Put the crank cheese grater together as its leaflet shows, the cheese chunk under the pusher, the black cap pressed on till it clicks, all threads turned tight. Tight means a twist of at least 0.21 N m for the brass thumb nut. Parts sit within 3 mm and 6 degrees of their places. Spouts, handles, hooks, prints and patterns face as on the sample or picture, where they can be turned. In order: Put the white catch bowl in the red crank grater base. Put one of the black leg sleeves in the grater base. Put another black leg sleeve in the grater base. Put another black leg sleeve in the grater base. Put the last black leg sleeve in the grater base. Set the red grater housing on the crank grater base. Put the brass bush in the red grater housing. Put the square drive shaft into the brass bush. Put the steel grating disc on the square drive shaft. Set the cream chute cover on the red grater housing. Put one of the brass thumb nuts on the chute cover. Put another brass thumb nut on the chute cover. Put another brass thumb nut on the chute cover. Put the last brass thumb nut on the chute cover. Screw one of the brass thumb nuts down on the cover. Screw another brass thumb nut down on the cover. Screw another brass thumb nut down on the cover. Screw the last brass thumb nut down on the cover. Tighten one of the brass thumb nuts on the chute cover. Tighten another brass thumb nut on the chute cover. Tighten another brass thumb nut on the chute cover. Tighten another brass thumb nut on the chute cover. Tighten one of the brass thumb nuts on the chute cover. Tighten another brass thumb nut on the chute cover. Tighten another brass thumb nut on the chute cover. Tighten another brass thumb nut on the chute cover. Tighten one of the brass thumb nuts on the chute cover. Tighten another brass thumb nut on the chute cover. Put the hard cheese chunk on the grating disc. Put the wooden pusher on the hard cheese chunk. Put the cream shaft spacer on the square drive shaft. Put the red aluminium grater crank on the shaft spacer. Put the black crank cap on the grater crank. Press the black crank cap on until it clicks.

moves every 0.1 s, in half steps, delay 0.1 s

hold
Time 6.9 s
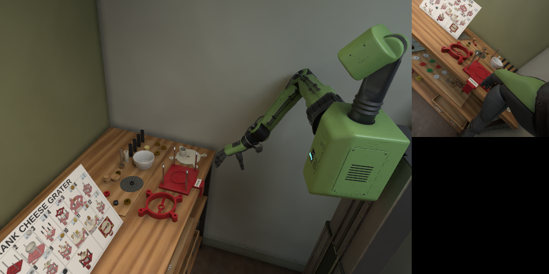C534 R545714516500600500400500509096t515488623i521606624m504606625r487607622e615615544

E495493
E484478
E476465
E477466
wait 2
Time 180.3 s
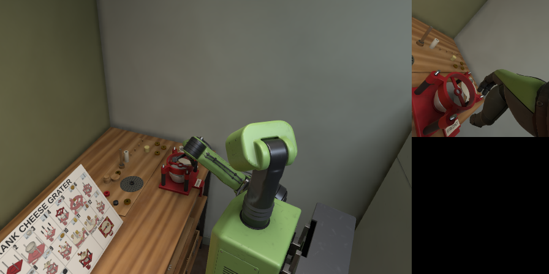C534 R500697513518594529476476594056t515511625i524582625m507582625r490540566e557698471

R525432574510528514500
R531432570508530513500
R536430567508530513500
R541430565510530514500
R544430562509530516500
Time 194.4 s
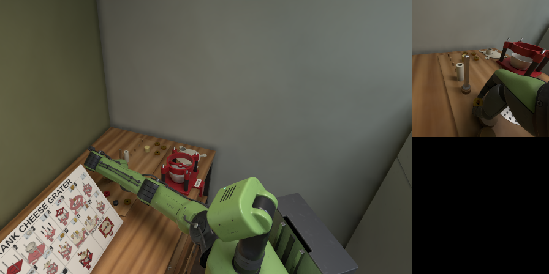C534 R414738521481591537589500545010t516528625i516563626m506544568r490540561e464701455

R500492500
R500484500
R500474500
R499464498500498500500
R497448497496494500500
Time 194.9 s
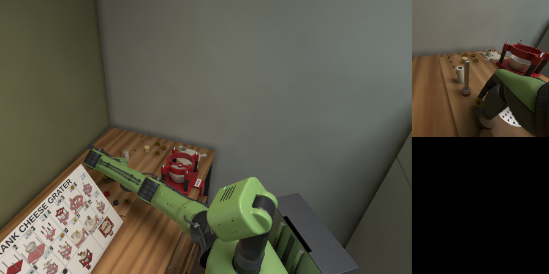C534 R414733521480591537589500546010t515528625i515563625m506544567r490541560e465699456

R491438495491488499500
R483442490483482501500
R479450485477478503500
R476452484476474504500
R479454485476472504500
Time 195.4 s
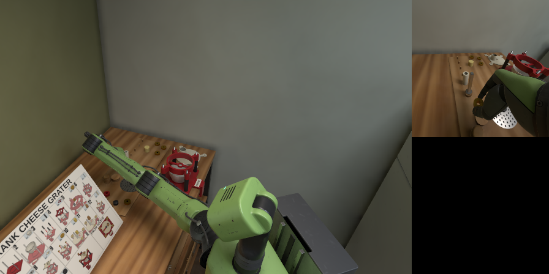C534 R409719517474595518580510560010t515528625i515563625m506544567r490541560e462691456

R482452484476472506500
R484452483478472505500
R485452485479470507500
R487452486482468508500
R490452487482468508500
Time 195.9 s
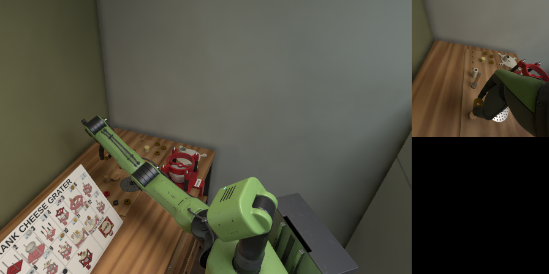C534 R404706512468594491560528575010t515528625i515563625m506544567r490541560e460682456

R494452485482468510500
R496452486485468511500
R496452486487468510500
R499452487488468512500
R500452489488468514500
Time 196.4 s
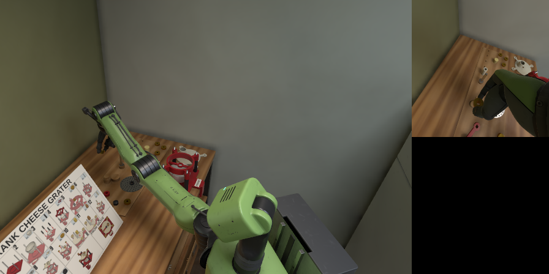C534 R403693508466588468532543584010t515528625i515563625m506544567r490541560e460672456

R504454490490466513500
R506454489491466515500
R507454491494466516500
R509454492494468516500
R511456491494468516500t501506499
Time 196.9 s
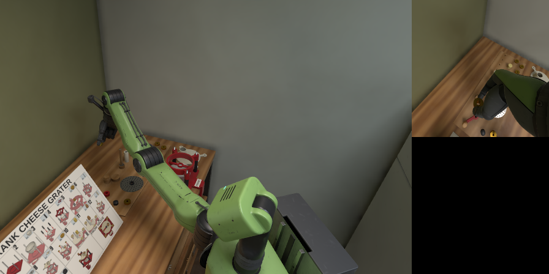C534 R404682505468582452502551586010t515528625i515563625m506544567r490541560e462666457

R511458491496468517500
R512458493499468518500
R515458494499468518500
R517460495500468520500
R519462494500468520500
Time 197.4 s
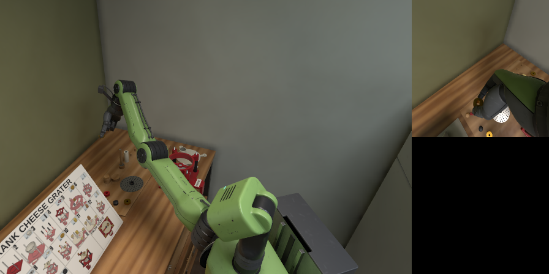C534 R408671503471575441469551580010t516528625i515563625m506544567r490541560e465658458

R519462494502470521500
R518462497502470521500
R520464496505470522500
R520466496505470522500
R521466498506472524500
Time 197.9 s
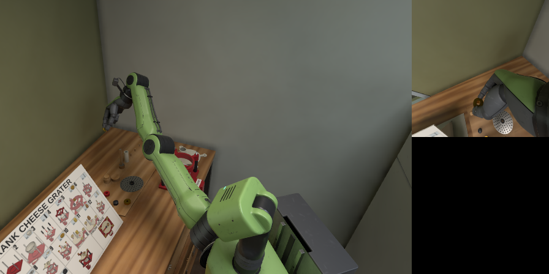C534 R414660501475572435436538566010t516528625i515563625m506544567r490541560e471652461

R523468499508472523500
R523468499508474525500
R523470499508474525500
R523472499510474524500
R524474501511476526500
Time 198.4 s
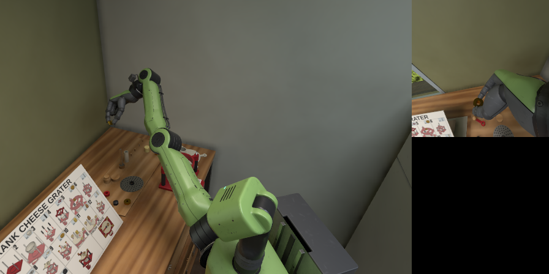C534 R420652501476571434415517550010t516528625i515563625m506544567r490541560e477648463

R524474501511476526500
R526474500511478526500
R526476500512478528500
R524478501514480527500
R522480501513482525500
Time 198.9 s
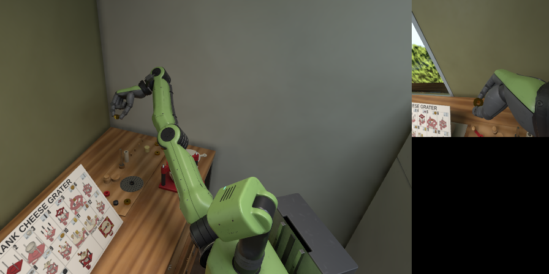C534 R426645502471572437406489531010t516528625i515563625m506544567r490541560e483646465

R520484500511486521500
R515488500507490517500
R511492500505492511500
R506496499502496506500
hold
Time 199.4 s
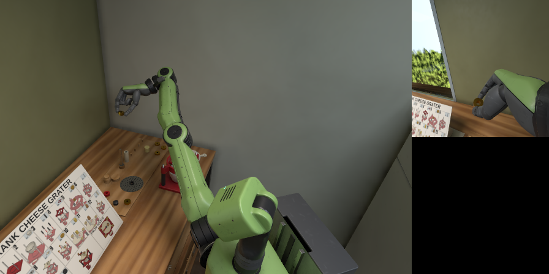C534 R430642502467572439405475521010t516528625i515563625m506544567r490541560e487645466

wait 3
B500500498
B500500493
B500500484
B500500474
B500500465
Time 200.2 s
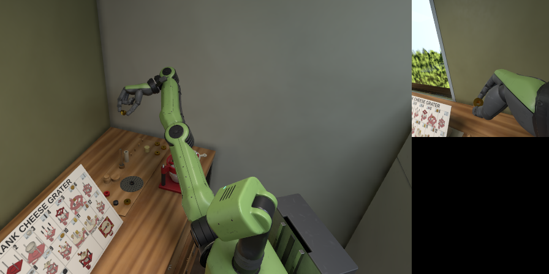C534 R434642506466572440406475524010t516528625i515563625m506544567r490541560e491645469

R504498503 B500500458
B500500451
R503500501 B500500444
R503500501500500500500 B500500437
B500500432
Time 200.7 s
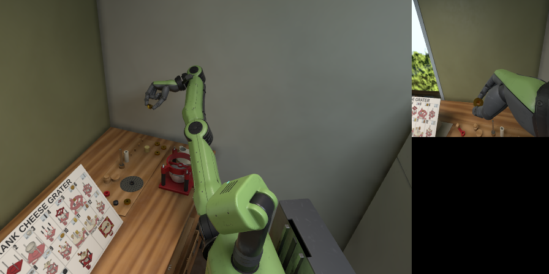C534 R462642524455572447412475540010t516528625i515563625m506544567r490541560e513645478

B500500427
R502498499 B500500423
B500500420
B500500418
B500500417
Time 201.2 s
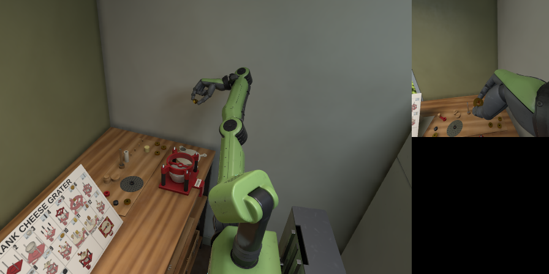C534 R506642540443572460425475561010t516528625i515563625m506544567r490541560e541645482

B500500416
B500500417
B500500418
B500500421
B500500424
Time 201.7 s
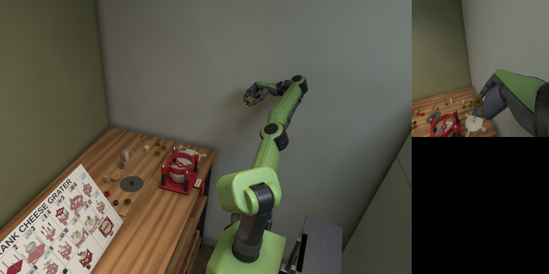C534 R569642544433572481450475583010t516528625i515563625m506544567r490541560e586645477

B500500429
B500500434
B500500440
B500500446
B500500454
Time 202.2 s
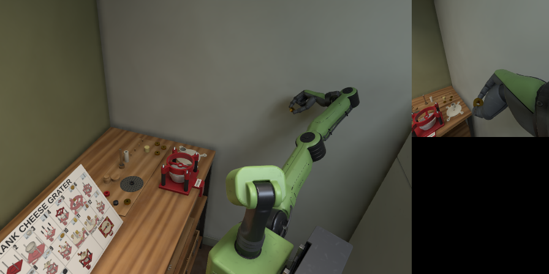C534 R614642532431572498472475593010t516528625i515563625m506544567r490541560e613645464

R496498500 B500500461
Rt499507498i501495499 B500500469
R496500502 B500500478
B500500487
R496500502
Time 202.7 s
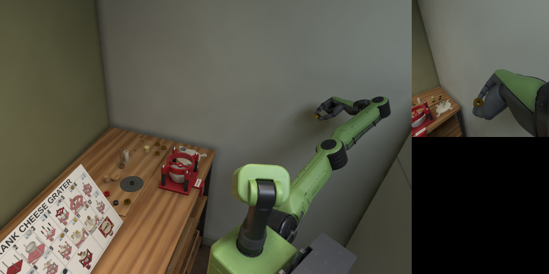C534 R634642524431572506482475595010t515529624i515563626m506544567r490541560e623645457

hold
hold
Rt501505499
hold
hold
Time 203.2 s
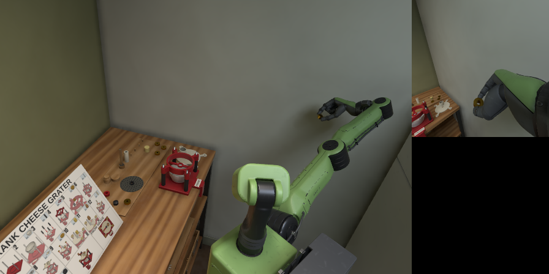C534 R635642523431572507483475595010t515529624i515564626m506544567r490541560e624645457

R494490504498504496500
R488478508494510492500
R478466514492514488500
R466456520490518486500
R450448528490522482500
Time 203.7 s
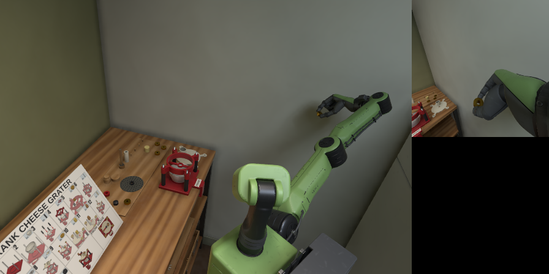C534 R632637526436577508489480597010t515529624i515563626m506544567r490541560e617641460

R432444536490524480500
R416448540492524478500
R406458540496522480500
R400470540498518482500t501506498i501493498r500501499
R398480538498516484500t501508498i501492498m500500499
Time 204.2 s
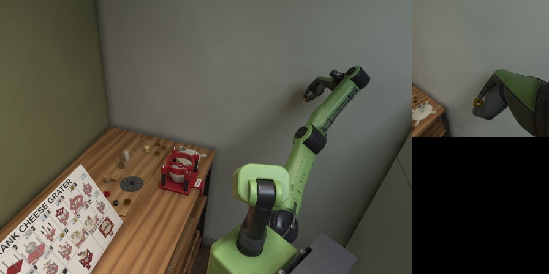C534 R612625536454588514507488599010t515529624i515563626m506544567r490541560e597639471

R396490534500512486500t501509498i501491498m500501498r500501498
R396500532500510488500t501510498m500500497r500501498
R396508530502508490500t501509498m500500497r500501498
R396516526502506490500t500507498i501493498m500500498
R396522522502506492500t500505499
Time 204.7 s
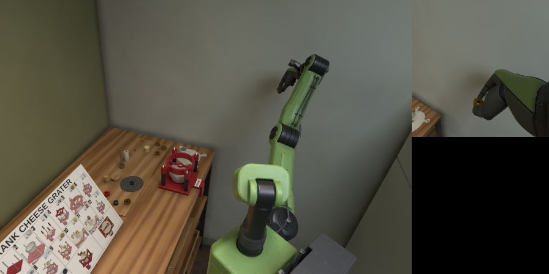C534 R585625545467593519516486598010t516529624i515563626m506544564r490543557e579647479

R398528520502504494500i501494498m500500501r500499501
R398534516502502496500m500500502
R400540512502502496500
R402546508500500496500i500495499m500500502r500500501
R406550506
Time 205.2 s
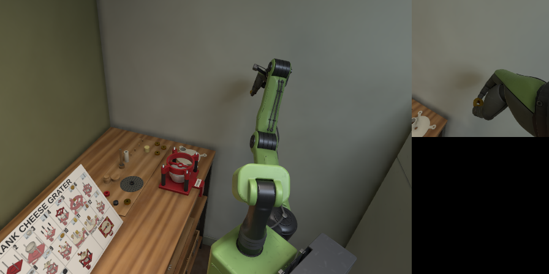C534 R558635550473594521519484597010t516528625i516563625m506544565r490542558e564660484

R408552500
R410556496500498500500
R412560494
R414564490
R418568486498496502500
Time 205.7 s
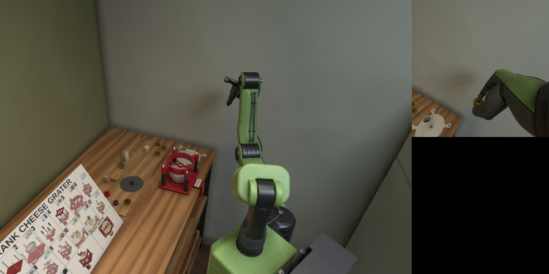C534 R534650549474594521518484597010t516529624i515564626m506544566r490542559e552676484

R420570482
R424570478498496504500
R426574474496496506500
R430576470494496506500
R434576466494496506500
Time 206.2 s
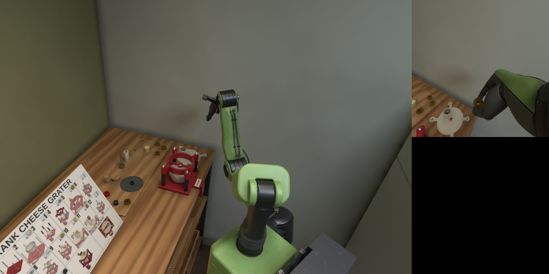C534 R515668545471594518515486598010t516529624i515564626m506544566r490542559e545690481

R438576462494496508500
R440578458492496508500
R444580454492498508500
R448578450492498510500
R452578446490498510500
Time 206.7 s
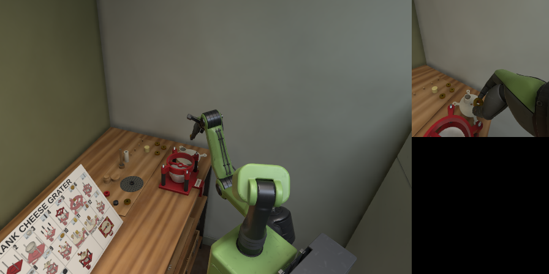C534 R497691533464593511514493599010t516529624i515564626m506544566r490542559e539712472

R456576446490498510500t499505498i501494498m500500501r500499501
R466572456490498508500
R478566468492500506500
R490554482
R496540494
